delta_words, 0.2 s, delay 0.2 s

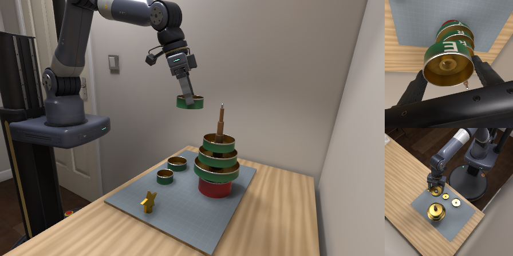R -2 80 583, 34 94 -1, 5 0 100, 78. Camera 1177, 2 28 96, 100 -6 0

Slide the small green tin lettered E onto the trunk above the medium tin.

R right 86 up 31 away 14 cw 5 close 10
